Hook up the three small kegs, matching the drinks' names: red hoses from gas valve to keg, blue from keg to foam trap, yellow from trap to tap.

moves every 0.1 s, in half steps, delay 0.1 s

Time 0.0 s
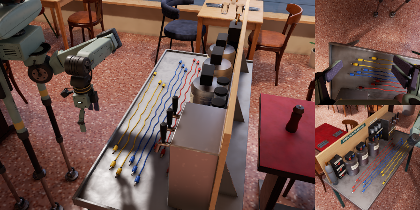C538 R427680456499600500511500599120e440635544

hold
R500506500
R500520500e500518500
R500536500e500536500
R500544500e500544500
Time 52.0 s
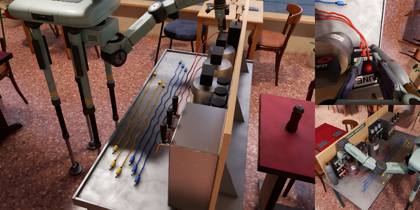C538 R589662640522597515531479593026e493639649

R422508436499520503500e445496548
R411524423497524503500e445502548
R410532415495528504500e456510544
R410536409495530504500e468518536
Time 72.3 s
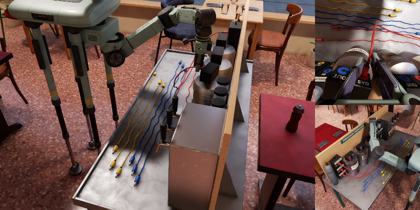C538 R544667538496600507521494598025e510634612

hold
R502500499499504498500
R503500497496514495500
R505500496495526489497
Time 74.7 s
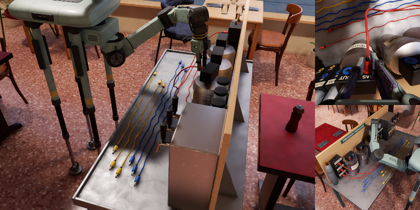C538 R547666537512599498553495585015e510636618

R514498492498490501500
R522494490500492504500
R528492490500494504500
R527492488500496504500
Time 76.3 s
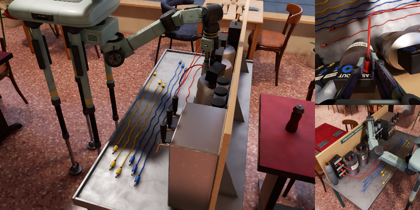C538 R555663535503600501554498584015e513637607

hold
hold
R511504491496496495500e495492504
R502504495498490496500
R491506500499490492500
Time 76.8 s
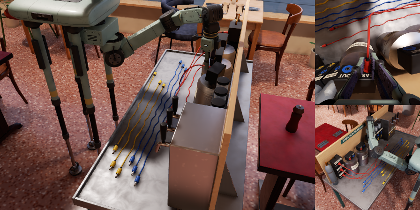C538 R555664534504600500552498585015e512636607

R481510506498494490500
R480512509497496488500
R481512506495500489500
R486508502498504495500
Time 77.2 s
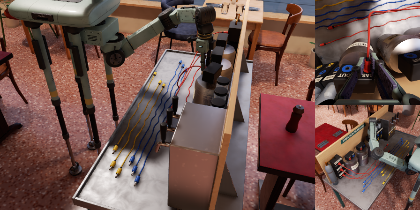C538 R550665536509600500550496586015e511636613

R491502500499508498500
R494500496500508500500
hold
R494498496
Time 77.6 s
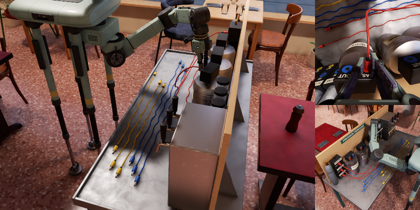C538 R549666537513599499552494585015e510637617

hold
R500500500500500500500
hold
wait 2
R497500499500500500510
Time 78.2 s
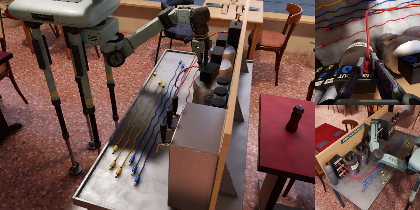C538 R549666537513599499552494585015e510637617

hold
hold
hold
hold
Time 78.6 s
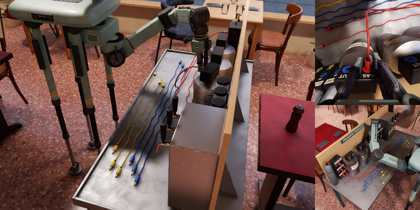C538 R548666537513599499552494585025e510637617

R497496499500502500500
R492492497498504501500
R486486497499504503500
R480478500501504502500
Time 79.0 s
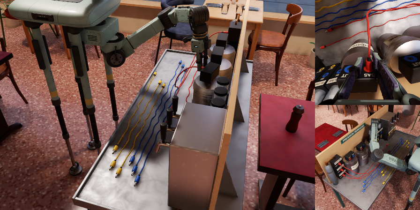C538 R547665537512599498554495584025e510636617

R466474487500512500500
R450476470500522500500
R440494448500534500500e504494474
R438516429500542500500e512504462
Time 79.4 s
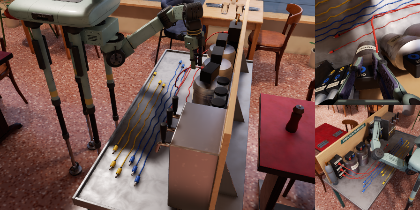C538 R538660532512599496564495576025e510635615

R443538416500546500500e521518449
R451554408500548500500e526528439
R456564406500550500500e526534434
R459570407499550503500e524540430
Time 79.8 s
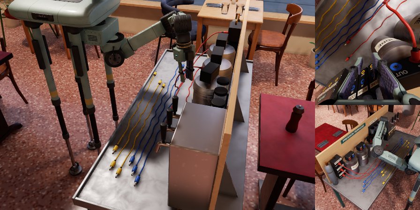C538 R525671511510599493589494544025e515640600

R464570407498548501500e521542428
R465572406498548501500e515542426
R471574410498546501500e512544427
R479578411498544501500e508548424
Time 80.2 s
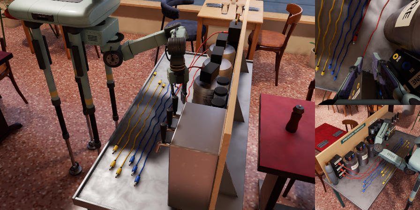C538 R517688490505599490599496509025e518649584

R489582415498540501500e504550430
R498586420500536500500e500550435
R504578435499530498500
R507562451497522499500
